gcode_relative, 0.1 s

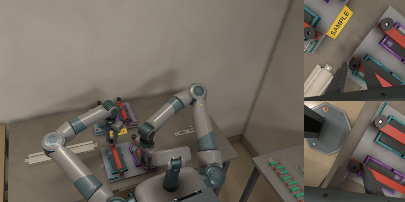R 351 -17 75, 0 -1 -100, 96 27 0, 40. L 577 100 75, 0 0 -100, -76 -65 0, 40. Base. Camera -544 415 1379, 68 -34 -65, -41 -91 5

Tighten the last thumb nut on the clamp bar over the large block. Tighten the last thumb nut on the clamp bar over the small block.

T1 G91 G1 X0.4 Y-0.8 Z0.1 A0.0 B0.0 C11.4 S39.9
T2 G91 G1 X-0.2 Y0.7 Z0.5 A0.0 B0.0 C11.9 S39.9
